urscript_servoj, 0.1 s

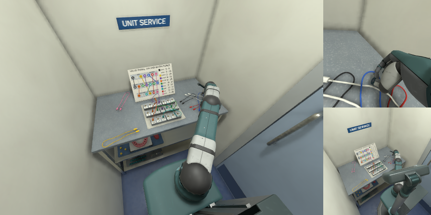R joints 42 72 41 26 28, 685 -516 36, 28 13 -95, 44 -90 0, 0, tips 18 37 106, 19 51 108, 7 44 64. Torso joints 639. Base. Head -19 47. Camera 16 147 740, 65 -22 -73, -32 -95 0
servoj([0.7260, 1.2650, 0.7210, 0.4462, 0.4923])
rq_move(255)
set_thumb([0.018, 0.037, 0.106])
set_index([0.019, 0.051, 0.108])
set_middle([0.007, 0.044, 0.064])
set_torso([0.639])
set_base([0.000, 0.000, 0.0000])
set_head([-0.3274, 0.8204])

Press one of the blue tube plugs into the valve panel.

servoj([0.7275, 1.1436, 0.8370, 0.4549, 0.4904])
rq_move(254)
set_thumb([0.018, 0.041, 0.105])
set_index([0.020, 0.046, 0.105])
set_middle([0.007, 0.045, 0.064])
set_base([0.000, 0.000, -0.0002])
